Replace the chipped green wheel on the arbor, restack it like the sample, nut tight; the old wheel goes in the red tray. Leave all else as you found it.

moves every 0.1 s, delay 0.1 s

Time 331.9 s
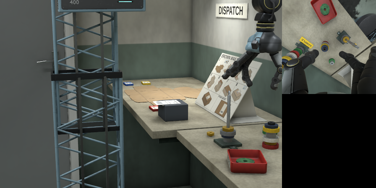C512 R606565618499600500420499560066t500455675i530625657m500544678r470625657e512426614

R524507549500486500500
R524512547501484500500
R524515546501483500500
R522521544500484500500
R521526543500486499500
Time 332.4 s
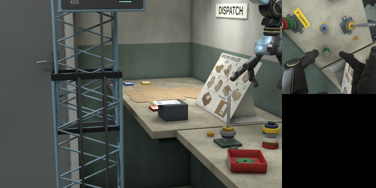C512 R619571643498600501406498534066t500455675i530625657m500543678r470625657e527432624

R519533539500492499500
R517538533e523534520
R513544526
R509548520
R506546512500500499500
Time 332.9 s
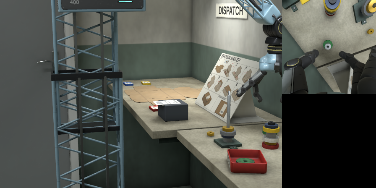C512 R628591661498600501403498525066t500455675i530625657m500543678r470625657e540449635

R503540507
R501529503
R500519501
R499509499
hold
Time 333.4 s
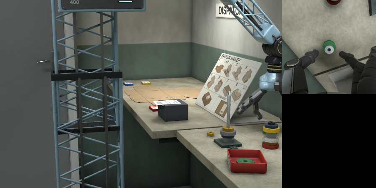C512 R630608664499600501403499525066t500455675i530625657m500543678r470625657e545464642

hold
hold
hold
R500506500t500496500m500504500
R500514500
R500521501m500503500
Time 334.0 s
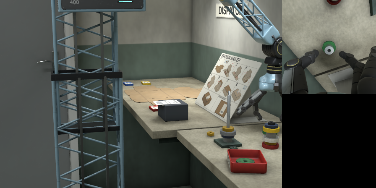C512 R629610664499600501403499525068t500453675i530625657m500545678r470625657e545466642

R500523501
R500519501e501519504
R500513500
R499509499
R499506500
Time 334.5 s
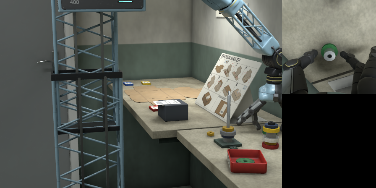C512 R630619664499600501403499525072t500451675i530625657m500547678r470625657e545475644

R500503500
hold
Rt500499501
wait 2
Rt500503500m500497500
Rt500507500m500493500
